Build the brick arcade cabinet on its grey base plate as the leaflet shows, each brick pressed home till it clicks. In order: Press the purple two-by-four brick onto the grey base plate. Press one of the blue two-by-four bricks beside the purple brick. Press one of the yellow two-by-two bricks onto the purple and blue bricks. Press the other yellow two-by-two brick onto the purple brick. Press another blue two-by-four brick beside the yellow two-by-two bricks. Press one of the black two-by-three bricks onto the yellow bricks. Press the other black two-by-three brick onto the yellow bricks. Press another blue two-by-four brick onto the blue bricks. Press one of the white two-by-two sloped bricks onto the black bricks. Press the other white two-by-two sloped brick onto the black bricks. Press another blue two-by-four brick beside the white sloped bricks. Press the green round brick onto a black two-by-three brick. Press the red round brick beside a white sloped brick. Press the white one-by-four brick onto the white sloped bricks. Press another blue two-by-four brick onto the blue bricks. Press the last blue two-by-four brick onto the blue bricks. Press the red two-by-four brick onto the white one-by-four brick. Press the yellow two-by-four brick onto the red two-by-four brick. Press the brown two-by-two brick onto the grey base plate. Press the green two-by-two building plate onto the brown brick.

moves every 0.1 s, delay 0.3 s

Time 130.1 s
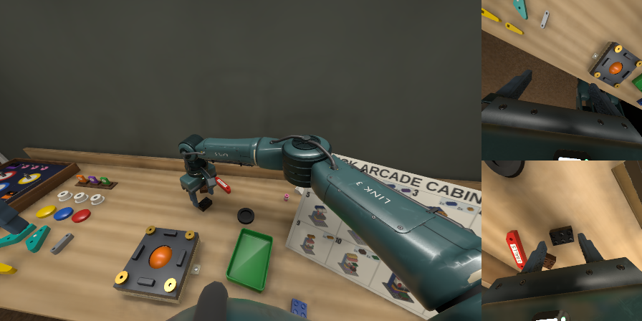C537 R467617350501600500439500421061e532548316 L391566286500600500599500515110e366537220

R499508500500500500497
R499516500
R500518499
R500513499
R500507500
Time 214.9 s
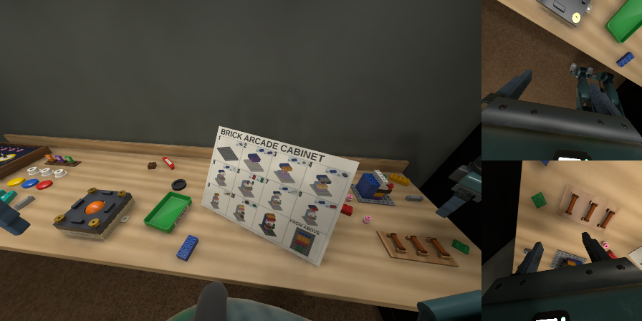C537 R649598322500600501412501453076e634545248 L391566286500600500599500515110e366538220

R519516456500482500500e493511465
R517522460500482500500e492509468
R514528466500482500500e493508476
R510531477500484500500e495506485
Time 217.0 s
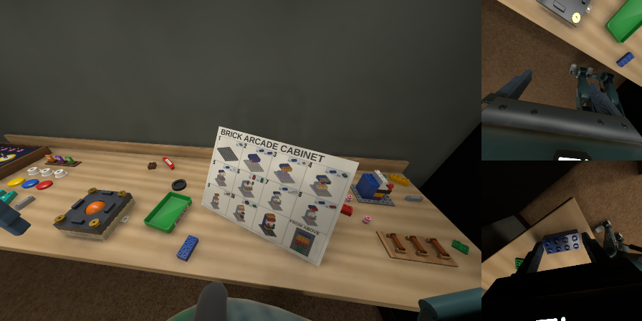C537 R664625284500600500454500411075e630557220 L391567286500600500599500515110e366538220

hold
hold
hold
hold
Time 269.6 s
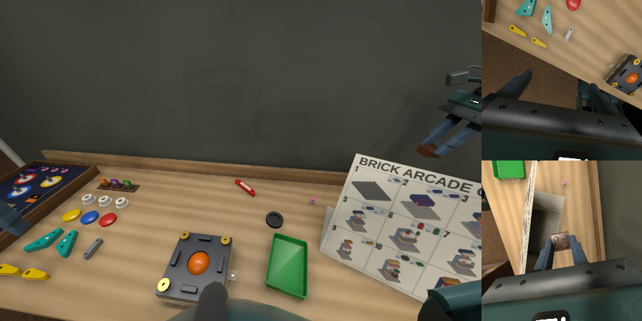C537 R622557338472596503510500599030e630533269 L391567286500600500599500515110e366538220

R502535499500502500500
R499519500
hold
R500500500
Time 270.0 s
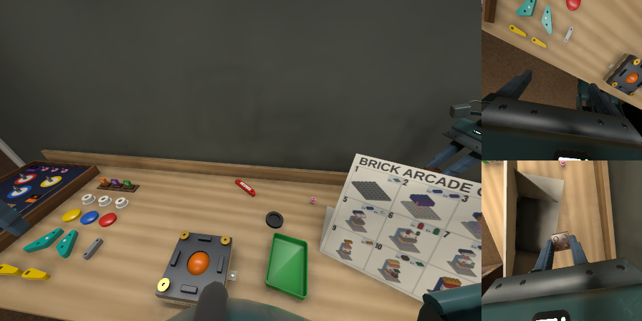C537 R630574334473596504513500599030e632539261 L391567286500600500599500515110e366538220

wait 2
B500499500
B499496500
B498492500
B497489500
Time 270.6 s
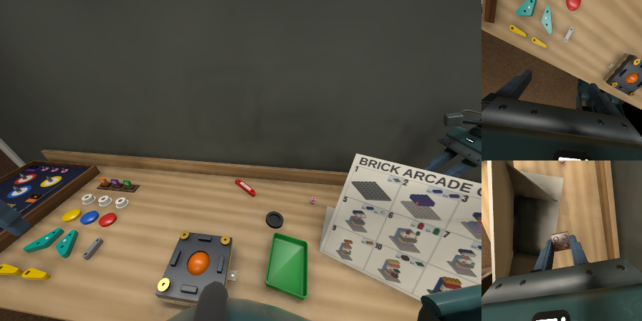C537 R630577334472596504514500599030e633540260 L391567286500600500599500515110e366538220

B496486500
B495483500
B495480500
B494477500
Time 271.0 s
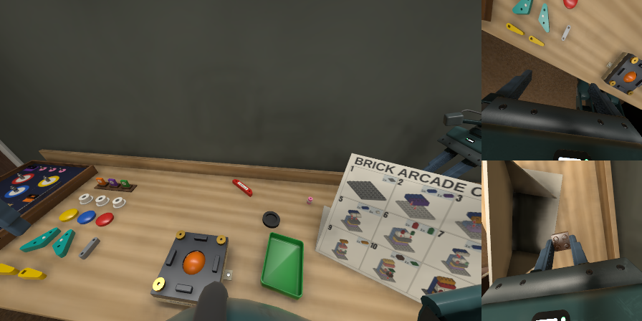C537 R630577334472596504514500599030e632540260 L391567286500600500599500515110e365538220

B493475500
B492473500
B492471500
B492468500
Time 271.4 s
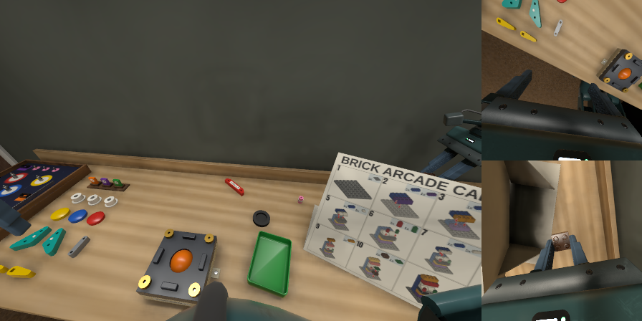C537 R630577334472596504514500599030e631540260 L391567286500600500599500515110e365538220

B491466500
B490464500
B490463500
B490462500
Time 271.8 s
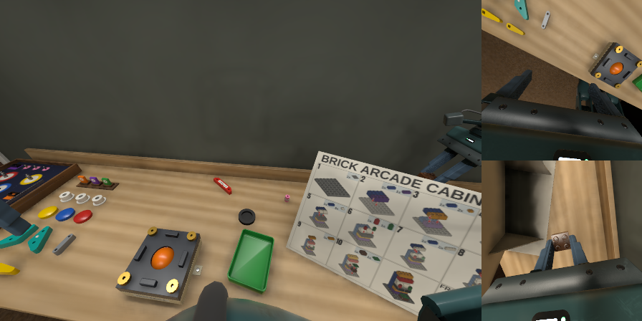C537 R630577334472596504514500599030e631540260 L391567286500600500599500515110e365538220

B490461500
B489460500
B489459500
B489459500
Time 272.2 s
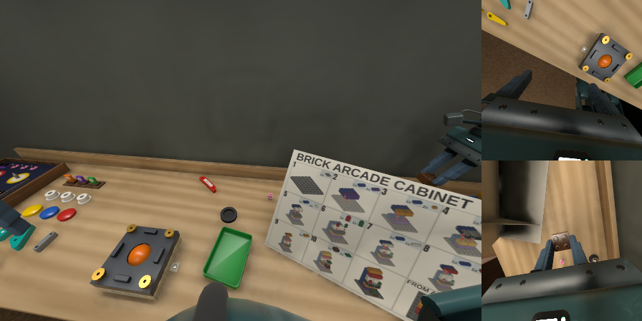C537 R630577334472596504514500599030e630540260 L391567286500600500599500515110e364538220

B489459500
B489460500
R500500500 B489461500
B490461500
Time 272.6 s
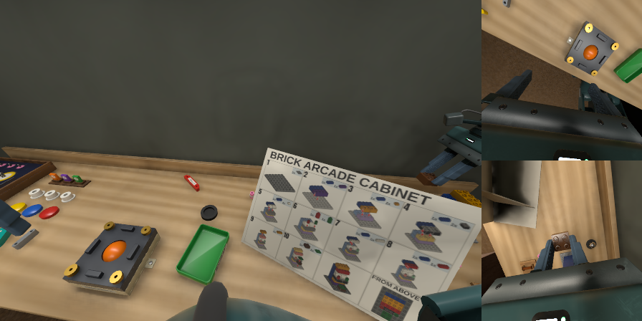C537 R630577334472596504514500599030e630540260 L391567286500600500599500515110e364538220

B490462500
B490463500
B490465500
B491467500
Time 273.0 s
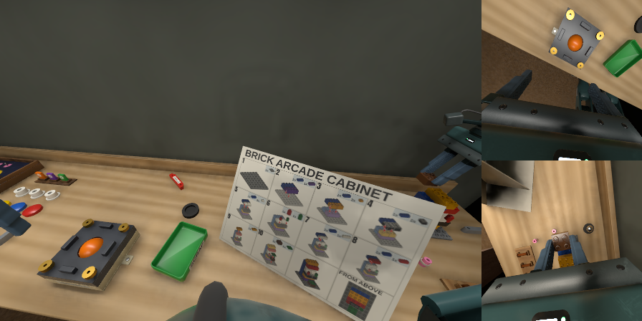C537 R630577334472596504514500599030e631540260 L391567286500600500599500515110e364538220

B492469500
B492470500
B493472500
B493475500
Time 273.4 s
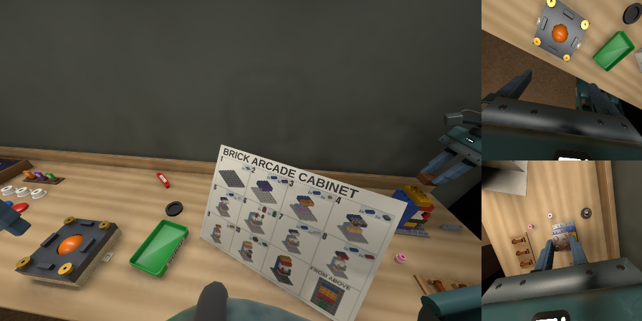C537 R629577334472596504514500599030e631540260 L391567286500600500599500515110e364538220

B494478500
B495481500
B496484500
B496487500
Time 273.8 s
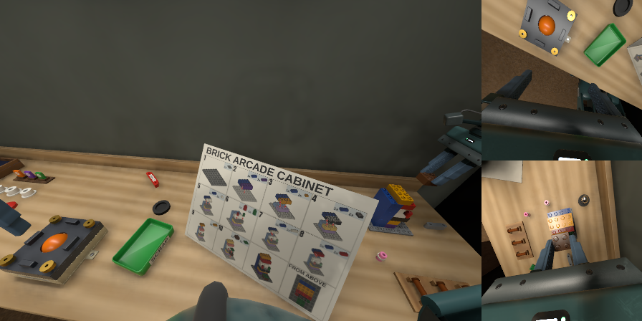C537 R629577334472596504514500599030e631540260 L391567286500600500599500515110e365538220

B497489500
B498492500
hold
hold
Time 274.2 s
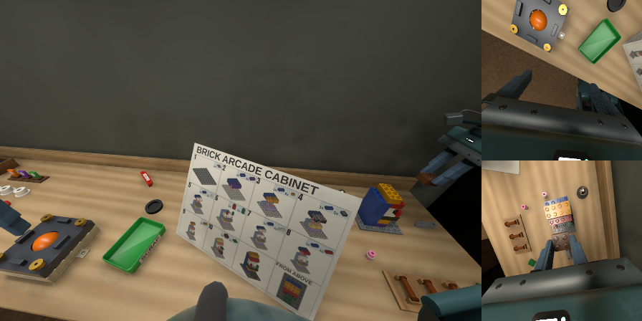C537 R629577334472596504514500599030e632540260 L391567286500600500599500515110e366538220

hold
hold
hold
R500514500
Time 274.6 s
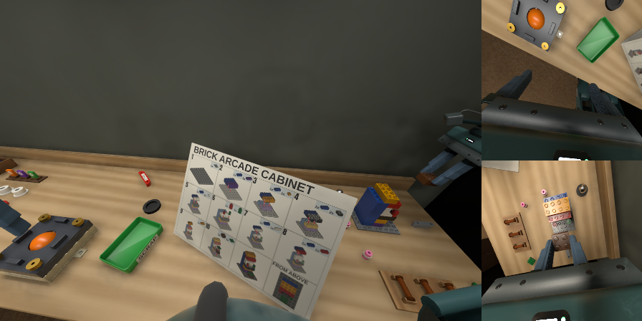C537 R630577334472596504514500599030e633540260 L391567286500600500599500515110e366538220

R499529500
R499541501
R499545501
R498548501
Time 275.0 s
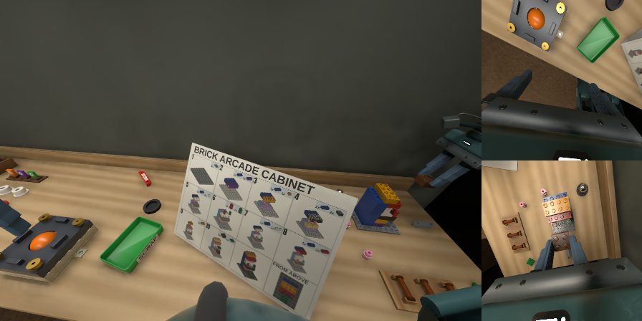C537 R629581334473596504514500599030e633540260 L391567286500600500599500515110e366538220

R499548501
R499547501
R499544501
R499538500500500501500
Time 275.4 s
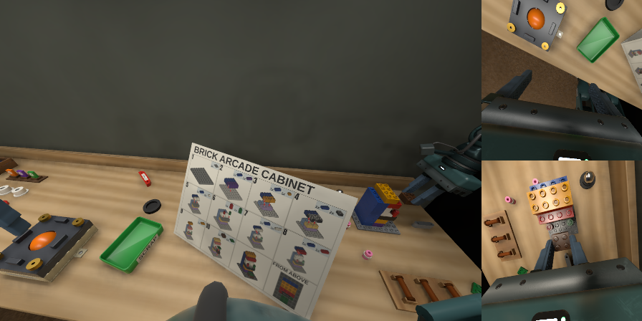C537 R629600335473596504514500599030e633542259 L391567286500600500599500515110e366538220

R499529500
R499516500
hold
hold
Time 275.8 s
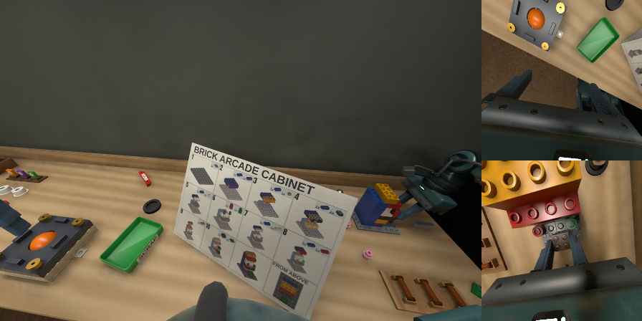C537 R629617335472596504514500599030e632543262 L391567286500600500599500515110e366538220

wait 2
R500500500
R499501499
R498502499
R498503500
R499504500
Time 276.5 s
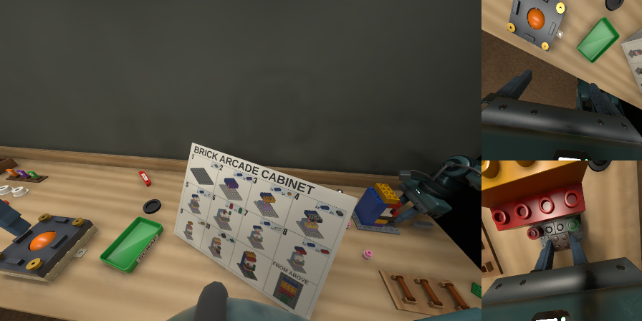C537 R629620335472596504514500599030e632543263 L391567286500600500599500515110e366538220

R499505500
R500507500
R500509500
R500511500
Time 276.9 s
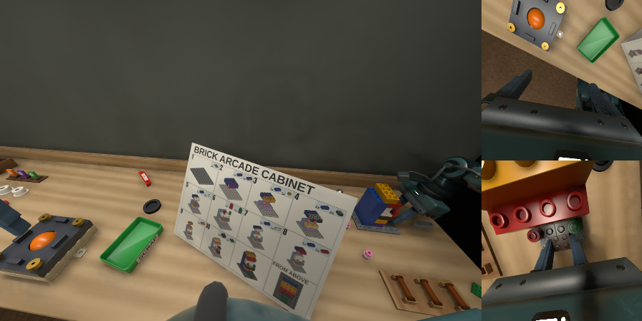C537 R628621334472596504514500599030e632543263 L391567286500600500599500515110e366538220

R500512500
hold
hold
R500507500
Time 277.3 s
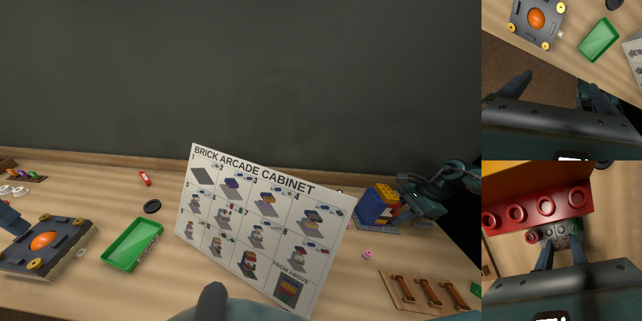C537 R628622335472596504514500599030e632543264 L391567286500600500599500515110e367538220

R500503500
R500502500500500500500
hold
hold
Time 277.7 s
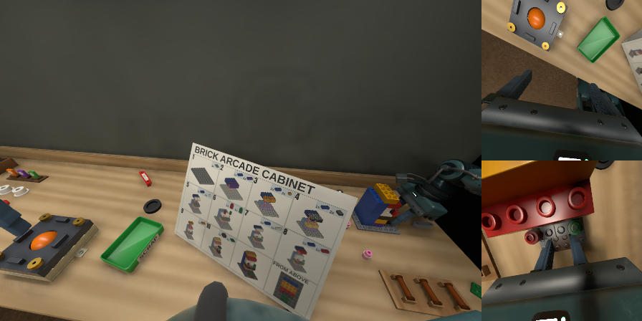C537 R628622335472596504514500599030e632543264 L391567286500600500599500515110e367538220

R500502500500500500510
R500502500500500500509
hold
hold
